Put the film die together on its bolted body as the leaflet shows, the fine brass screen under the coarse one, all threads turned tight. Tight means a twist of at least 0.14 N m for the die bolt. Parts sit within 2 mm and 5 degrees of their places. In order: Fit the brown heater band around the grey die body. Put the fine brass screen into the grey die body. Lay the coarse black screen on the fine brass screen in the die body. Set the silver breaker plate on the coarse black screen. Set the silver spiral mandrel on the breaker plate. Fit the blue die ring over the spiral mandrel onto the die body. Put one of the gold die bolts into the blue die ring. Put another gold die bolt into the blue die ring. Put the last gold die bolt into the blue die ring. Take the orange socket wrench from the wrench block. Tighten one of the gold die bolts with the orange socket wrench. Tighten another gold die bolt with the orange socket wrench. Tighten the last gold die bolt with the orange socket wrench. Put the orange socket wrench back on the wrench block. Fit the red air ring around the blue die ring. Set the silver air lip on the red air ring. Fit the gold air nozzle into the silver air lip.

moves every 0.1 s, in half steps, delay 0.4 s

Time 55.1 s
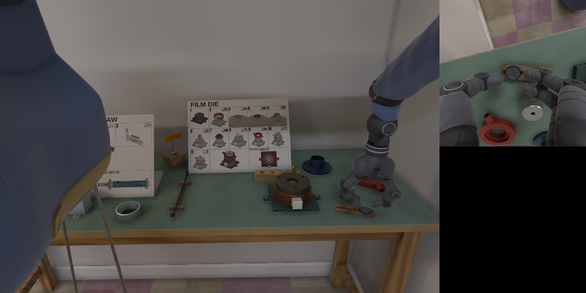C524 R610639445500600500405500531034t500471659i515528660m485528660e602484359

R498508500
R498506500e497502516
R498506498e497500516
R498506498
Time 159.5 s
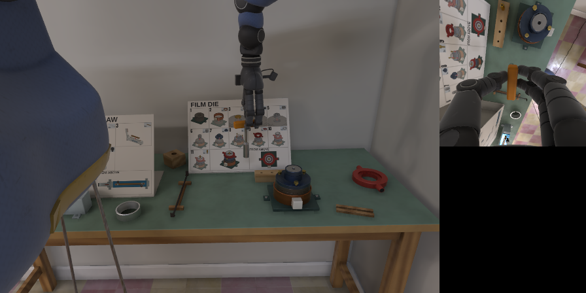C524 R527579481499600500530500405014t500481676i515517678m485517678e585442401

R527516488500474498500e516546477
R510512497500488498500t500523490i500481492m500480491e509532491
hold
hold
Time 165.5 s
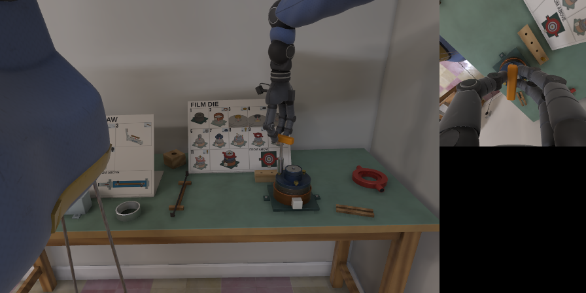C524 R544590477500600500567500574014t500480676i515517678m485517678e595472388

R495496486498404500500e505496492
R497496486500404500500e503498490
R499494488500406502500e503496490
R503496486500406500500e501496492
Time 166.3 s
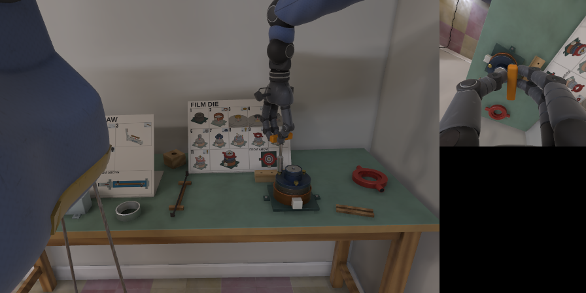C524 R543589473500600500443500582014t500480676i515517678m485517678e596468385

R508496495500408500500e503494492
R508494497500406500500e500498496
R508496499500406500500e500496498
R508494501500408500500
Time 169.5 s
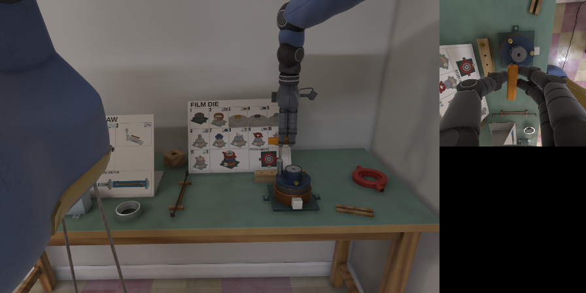C524 R549592473500600500470500405014t500480676i515517678m485517678e596465385

R486496495500592500500e498504504
R486494497500592500500e498510504
R486496499500594500500e497508506
R486496499500594500500
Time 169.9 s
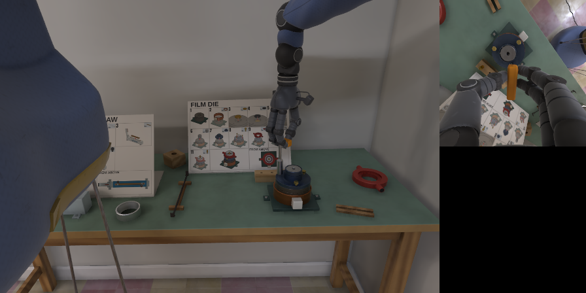C524 R548592471500600500415500447014t500480676i515517678m485517678e596467383

R486496503500592500500
R488496505500592500500
R490496505500594500500
R491496507500594498500e497502510
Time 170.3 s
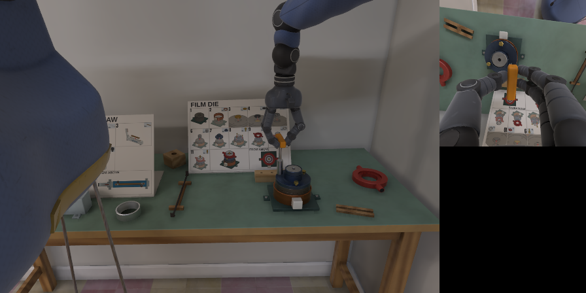C524 R545592471500600500401500515014t500480676i515517678m485517678e596468384

R491496509500594498500e497500512
R493496509500594500500e497506508
R495496508500596500500e495510508
R497496510502596498500e495510508
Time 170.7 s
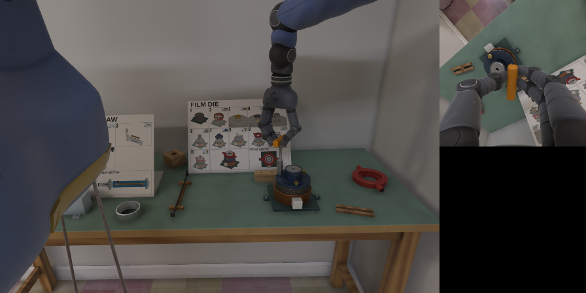C524 R543592473500600500435500576014t500480676i515517678m485517678e596470386

R499496510502596498500e498512504
R503496508500598500500e500512502
R505496508500598500500e500510502
R503494506500582498500e500506504
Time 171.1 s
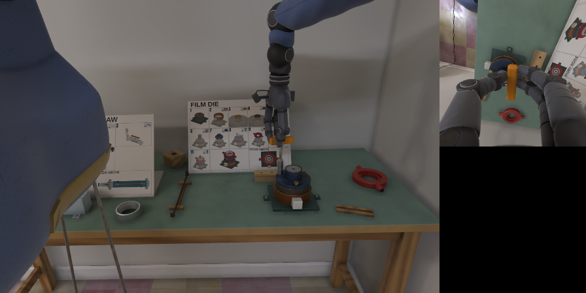C524 R543592475500600500501500600014t500480676i515517678m485517678e595471388

R500488502500544498500
R498484500
R496482498
R494484495500484500500
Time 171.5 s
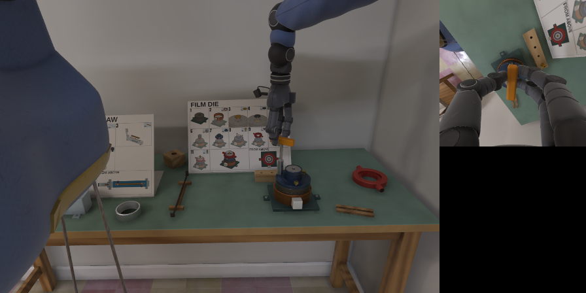C524 R544592477500600500565500576014t500480676i515517678m485517678e595473389

R493490493500446500500
R491494489500416500500e502494496
R491496487500406500500e503490494
R493498487500404500500e500494496
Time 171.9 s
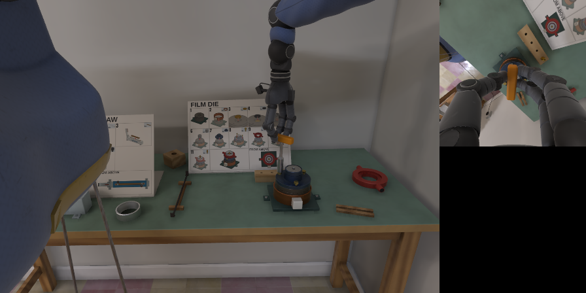C524 R544590477500600500566500575014t500480676i515517678m485517678e595472388

R495498486498402500500e503500494
R497492486498404500500e505494490
R499494486500406500500e503494490
R503496488500406500500e503496490
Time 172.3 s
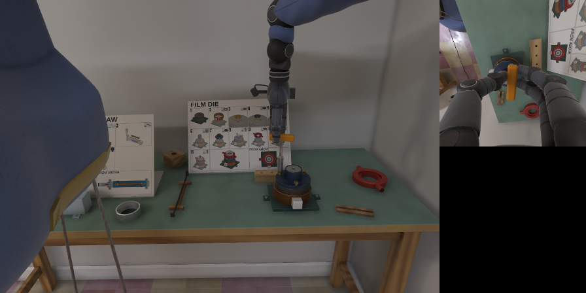C524 R543590475500600500504500600014t500480676i515517678m485517678e595471387

R503496488498408500500e505496490
R505496490498408500500e505494490
R507496493500406500500e503496490
R507496493500406500500e503496490
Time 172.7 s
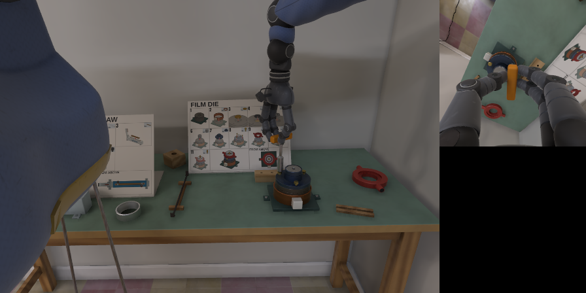C524 R543590473500600500437500577014t500480676i515517678m485517678e596469385

R506496495500408500500e503496492
R508496497500408500500
R510496499500408500500
R510496499500406500500e500492496
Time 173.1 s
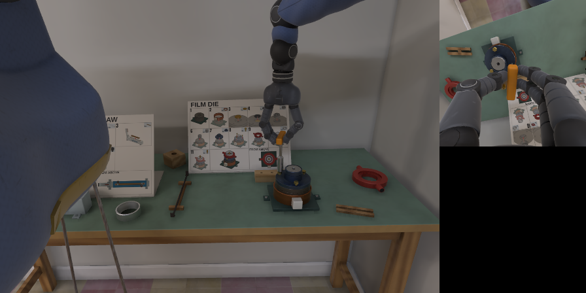C524 R545590471500600500402500518014t500480676i515517678m485517678e596468383

R508496503500408500500
R505494506500408500500
R505494506500406500500
R503496506500408500500e497492508
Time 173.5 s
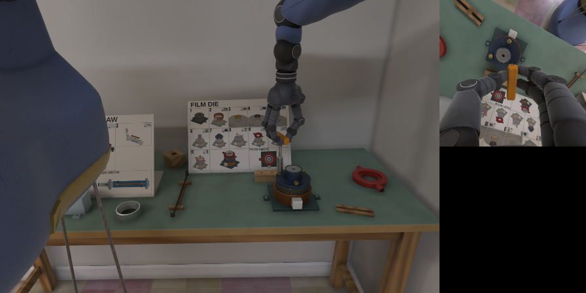C524 R547590471500600500409500458014t500480676i515517678m485517678e597467383

R503496508500408500500
R501496510500408500500
R499498508500408500500e497494508
R497498506502432500500e495492510
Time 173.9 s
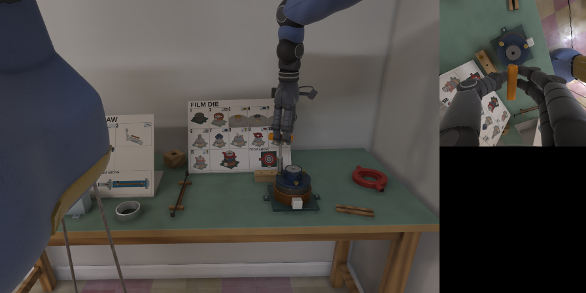C524 R549590473500600500467500406014t500480676i515517678m485517678e596465384

R498496502502470500500
hold
R498496498500500500500
R496496498
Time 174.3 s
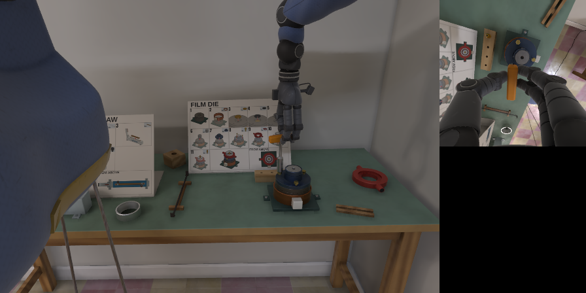C524 R550590475500600500529500404014t500480676i515517678m485517678e595463386

R496498498
R496504498
R496506498
R496506498t500522491m500479491
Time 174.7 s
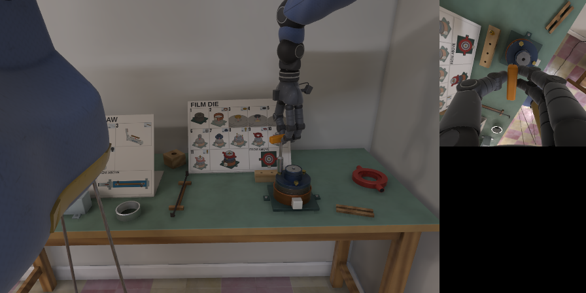C524 R550590475500600500532500405014t500480676i515517678m485517678e595463386

R498504498
hold
hold
R496494496500506500500
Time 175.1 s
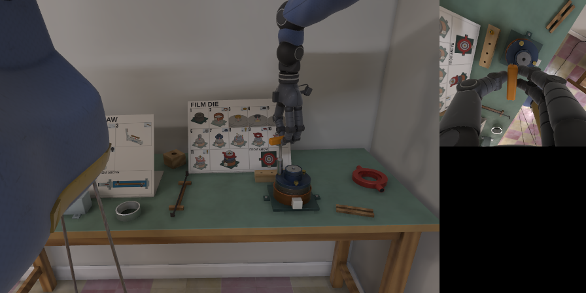C524 R550592475500600500532500405014t500480676i515517678m485517678e595463387

R497494494500538500500
R495496490500574500500
R495496486500590500500e503512490
R493496485500592500500e503506492
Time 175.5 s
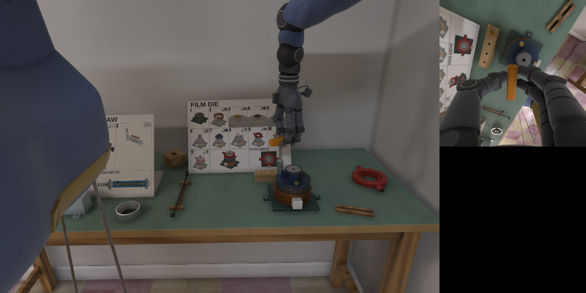C524 R550592475500600500530500405014t500480676i515517678m485516678e595464386

R491496489500592500500e503508494
R489496491500592500500e503510494
R489498491500592500500e503512494
R489496493500594500500
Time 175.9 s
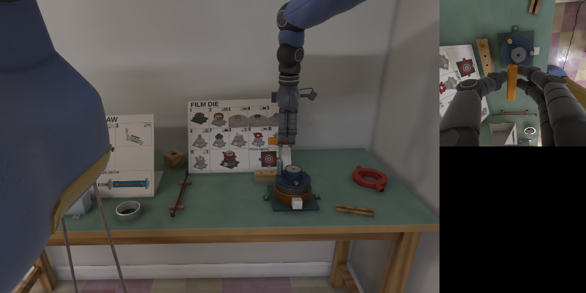C524 R549592473500600500469500405014t500480676i515517678m485516678e596466384

R486496495500594500500
R486498495498592500500
R486496499500592500500e497504506
R486496501500592500500
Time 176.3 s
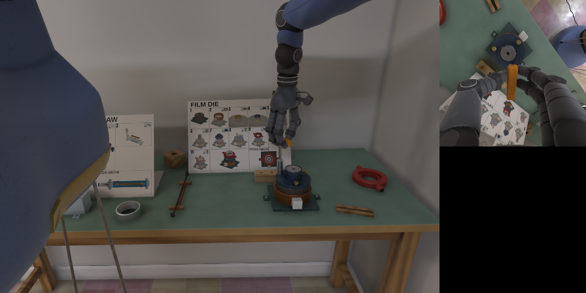C524 R548592471500600500415500448014t500480676i515517678m485516678e596467383

R486496503500592500500
R488496503500594500500
R490496505500594500500e497508506
R489496507500592500500e497506508
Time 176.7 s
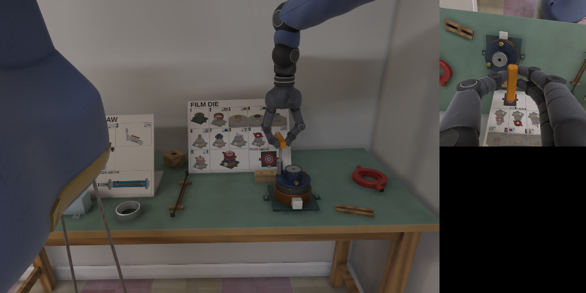C524 R545592471500600500401500515014t500480676i515517678m485516678e596469384

R491496509500592498500e499506508
R493496509500594498500e497508510
R495496510500596500500e499508506
R497496510500598500500e500510504
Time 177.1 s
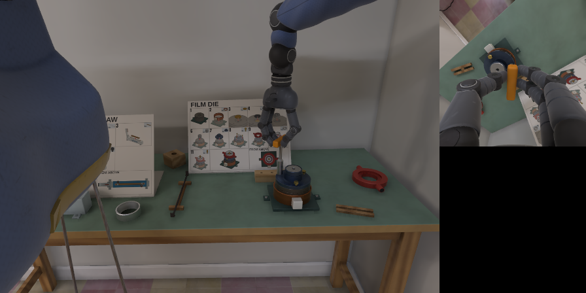C524 R543592473500600500435500576014t500480676i515517678m485516678e596471386

R499496510502598498500e498512504
R503496508502596498500
R505496508500596500500e500506502
R503494506500582500500e502506504
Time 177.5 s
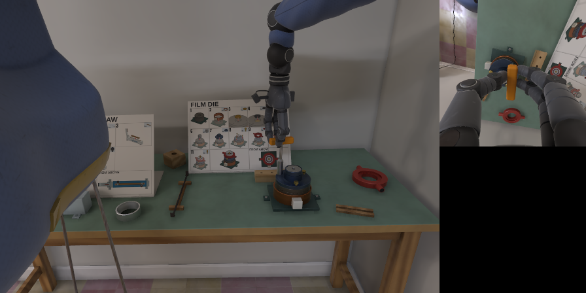C524 R543592475500600500492500600014t500480676i515517678m485516678e595471388

R500490502500544498500
R498484498
R496480498
R494482495500484500500
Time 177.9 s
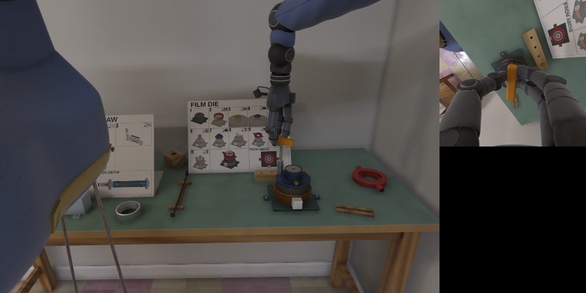C524 R544593477500600500560500580014t500480676i515517678m485516678e595473388

R493490493500448500500
R491496491500416500500e502490498
R493496489500404500500
R493496487500404500500
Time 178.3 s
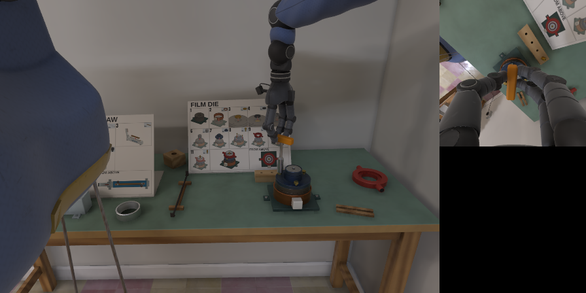C524 R544590477500600500566500575014t500480676i515517678m485516678e595473388

R495496486498404500500e505494492
R497496486498404500500e505492492
R499496488500404500500e505496488
R501496486500406500500e501496492
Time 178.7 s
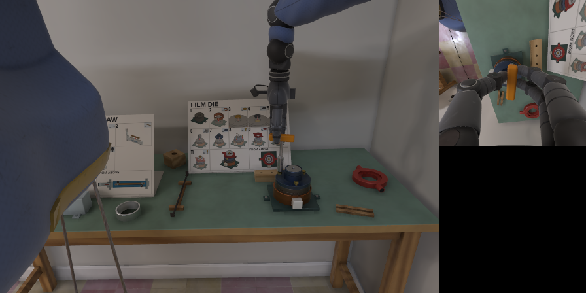C524 R543590475500600500504500600014t500480676i515517678m485516678e595471387

R503496488498408500500e505498490
R505494490498408500500e505496490
R507496491500406500500e503494490
R507496493500406500500e503498490
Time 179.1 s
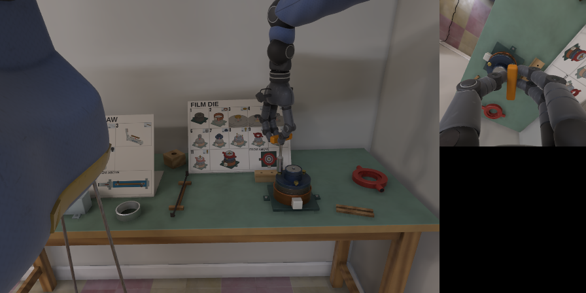C524 R543590473500600500437500578014t500480676i515517678m485516678e596469385

R506496495500408500500e503496492
R508494499500408500500
R508496499500408500500
R508498499500408500500e500494498
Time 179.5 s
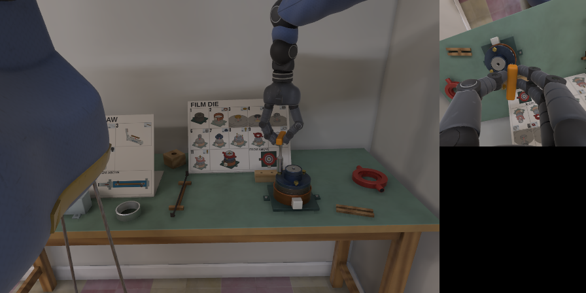C524 R545590471500600500402500518014t500480676i515517678m485516678e596469383

R510496503500408500500
R508494505500406500500
R506496505500406500500
R503496506500408500500e497492506
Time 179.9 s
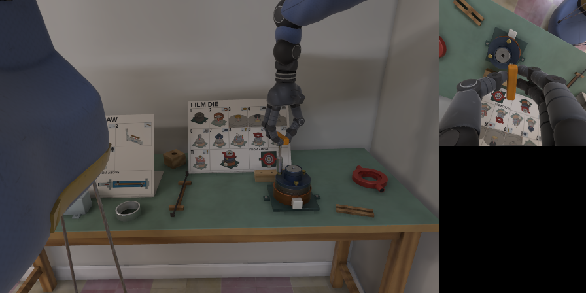C524 R547590471500600500413500450014t500480676i515517678m485516678e597467383

R501496508500408500500
R499494510500408500500
R499496510500408500500e497490510
R499498506502432500500e497492506
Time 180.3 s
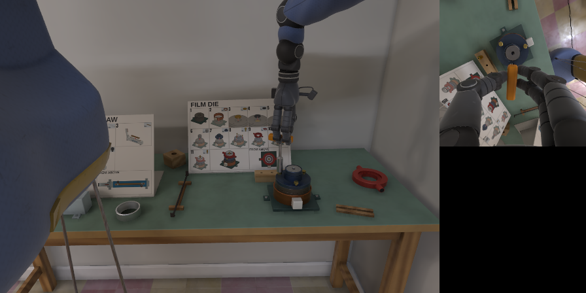C524 R549590473500600500466500406014t500480676i515517678m485516678e596465384

R498496502502470500500
hold
R498496498500500500500
hold
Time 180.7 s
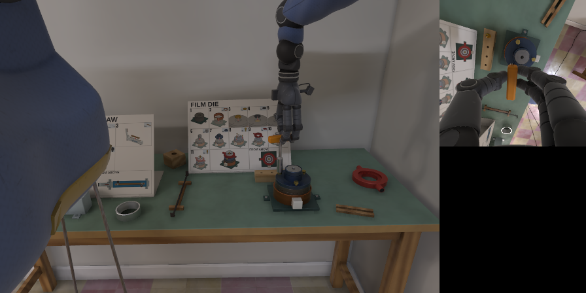C524 R550590475500600500525500403014t500480676i515517678m485516678e595464386

hold
R496498500
R496504500
R496506498
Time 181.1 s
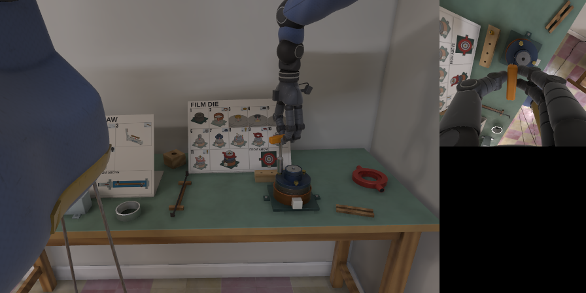C524 R550590475500600500531500405014t500480676i515517678m485516678e595463386

R498506498
R498504498
hold
hold
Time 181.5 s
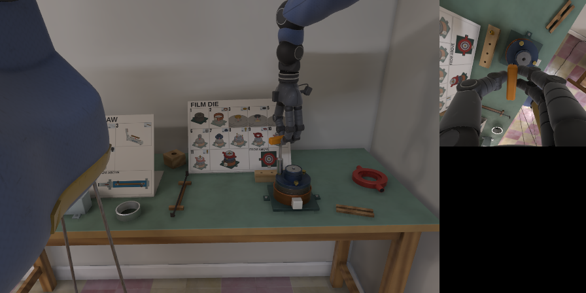C524 R550592475500600500531500405014t500480676i515517678m485516678e595464386

R496494498500506500500
R497494494500538500500
R497496488500574500500
R495496486500590500500e503508492
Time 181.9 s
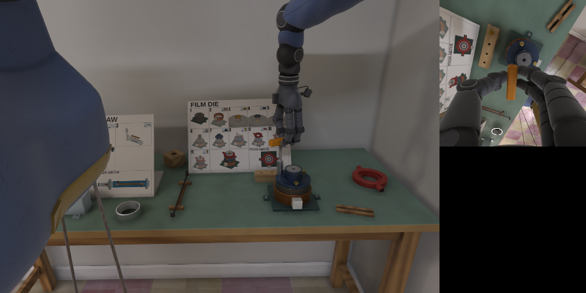C524 R550593475500600500531500405014t500480676i515517678m485516678e595464386

R493496487500592500500e503508492
R491496489500592500500e503510492
R489496489500592500500e503512492
R489496491500592500500e500512498
